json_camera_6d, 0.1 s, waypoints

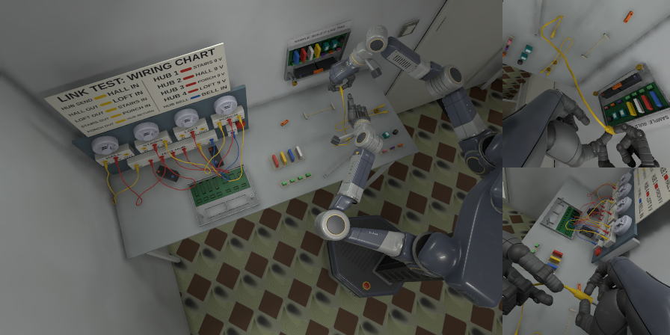R 345 -303 1220, 20 37 91, -97 23 12, 0, tips 18 35 106, 19 56 108, 7 45 63, -10 43 56, -22 42 51. L 373 -256 1191, -14 -96 23, -27 -19 -95, 16, tips 15 -25 125, 15 -69 126, 7 -44 74, -10 -40 66, -21 -39 59. Base. Camera 1474, -3 -36 -93
{"right": {"position": [0.345, -0.303, 1.220], "rotation": [0.161, 0.902, -0.401, -0.966, 0.227, 0.123], "gripper": 0.000, "thumb": [0.018, 0.035, 0.106], "index": [0.019, 0.056, 0.108], "middle": [0.007, 0.045, 0.063], "ring": [-0.010, 0.043, 0.056], "little": [-0.022, 0.042, 0.051]}, "left": {"position": [0.373, -0.256, 1.191], "rotation": [-0.954, 0.193, 0.230, -0.266, -0.188, -0.945], "gripper": 0.016, "thumb": [0.015, -0.025, 0.125], "index": [0.015, -0.069, 0.126], "middle": [0.007, -0.044, 0.074], "ring": [-0.010, -0.040, 0.066], "little": [-0.021, -0.039, 0.059]}, "base": [0.000, 0.000, 0.000]}

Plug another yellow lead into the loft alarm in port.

{"right": {"position": [0.345, -0.303, 1.218], "rotation": [0.161, 0.902, -0.401, -0.966, 0.227, 0.122], "gripper": 0.000, "thumb": [0.019, 0.046, 0.102], "index": [0.022, 0.042, 0.097], "middle": [0.007, 0.045, 0.063], "ring": [-0.010, 0.044, 0.055], "little": [-0.022, 0.042, 0.051]}, "left": {"position": [0.352, -0.269, 1.200], "rotation": [-0.953, 0.195, 0.233, -0.268, -0.182, -0.946], "gripper": 0.016, "thumb": [0.015, -0.025, 0.124], "index": [0.014, -0.068, 0.126], "middle": [0.006, -0.044, 0.073], "ring": [-0.010, -0.040, 0.066], "little": [-0.021, -0.039, 0.059]}, "base": [0.000, -0.001, 0.000]}
